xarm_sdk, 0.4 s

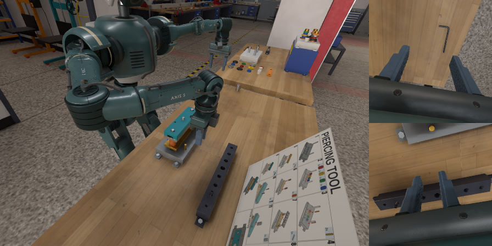R 479 -169 132, 0 1 -100, -2 100 1, 26. L 338 346 205, 0 1 -100, -100 -1 0, 65. Base. Camera 626 -613 549, -35 72 -61, 88 47 6
right.set_servo_cartesian([478.9, -168.7, 131.9, 179.5, -0.1, -178.7])
right.set_gripper_position(202)
left.set_servo_cartesian([338.2, 346.4, 205.4, 179.8, 0.4, -89.3])
left.set_gripper_position(501)
base.move(0.0, 0.0, 0.0)

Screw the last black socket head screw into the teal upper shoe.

right.set_servo_cartesian([538.4, -238.3, 109.6, 180.0, 0.5, -154.4])
left.set_servo_cartesian([338.1, 346.4, 205.4, 179.8, 0.4, -89.3])
left.set_gripper_position(499)
base.move(-0.2, 0.1, 0.0)
